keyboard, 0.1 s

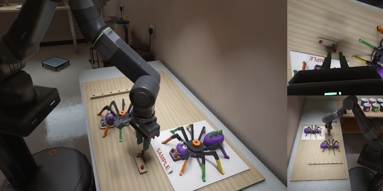R 11 528 449, 0 100 0, -62 0 78, 25. Base. Camera 1399, 1 57 82, 100 -2 0

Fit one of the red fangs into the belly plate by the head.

-
